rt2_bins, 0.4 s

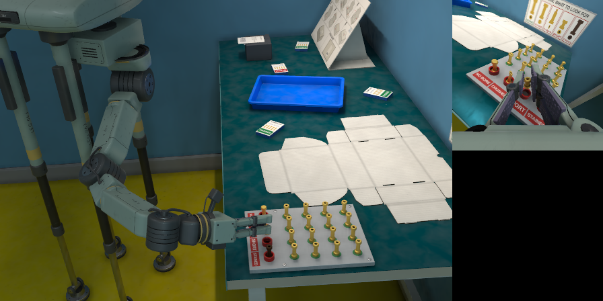R 779 -342 71, 61 73 -31, 79 -53 32, 13. Base. Camera 1121 -1182 839, -38 76 -53, 91 41 -7

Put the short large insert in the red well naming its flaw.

0 128 126 121 129 128 126 237 128 128 128
